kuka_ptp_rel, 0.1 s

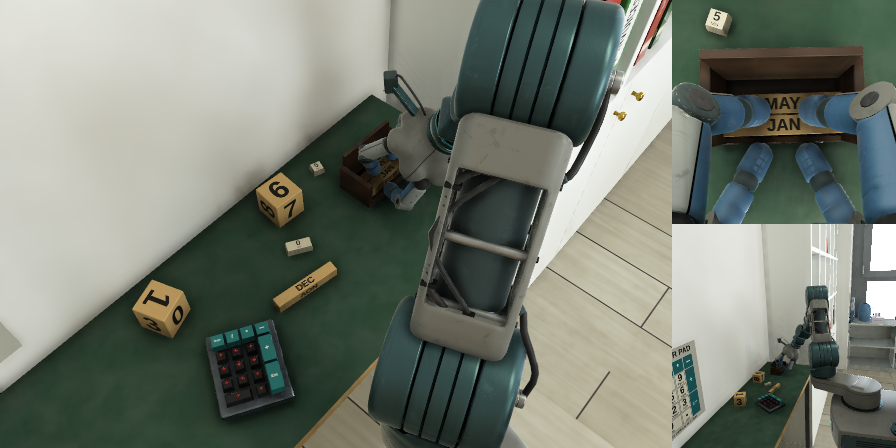R joints 21 53 23 123 -29 18 82, 475 -372 34, 51 -7 -86, -69 -62 -36, 35, tips 0 -27 157, 28 0 157, 0 27 157, -27 0 157. Torso joints 489. Camera 145 165 765, 37 -45 -81, -79 -61 -3

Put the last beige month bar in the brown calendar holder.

PTP_REL {A1 1.02, A2 1.08, A3 0.71, A4 1.33, A5 -3.28, A6 -1.92, A7 -2.15}
GRIP(36.4)
